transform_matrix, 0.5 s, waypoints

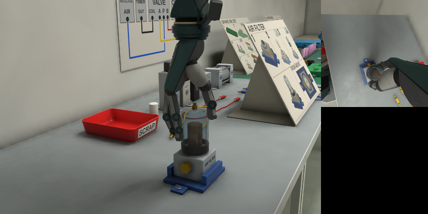R 314 82 124, -44 -40 -81, 61 53 -59, 56, tips 16 46 123, 23 115 120, 4 117 124. Camera -23 538 297, 68 -68 -27, -71 -70 -3
matrix: -0.666 0.606 -0.435 0.314 0.746 0.535 -0.397 0.082 -0.008 -0.589 -0.808 0.124; gripper: 0.056; thumb: 0.016 0.046 0.123; index: 0.023 0.115 0.120; middle: 0.004 0.117 0.124

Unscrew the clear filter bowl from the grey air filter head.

matrix: -0.948 -0.252 0.193 0.343 -0.317 0.760 -0.568 0.074 -0.004 -0.600 -0.800 0.125; gripper: 0.041; thumb: 0.017 0.076 0.106; index: 0.021 0.101 0.125; middle: 0.005 0.101 0.128
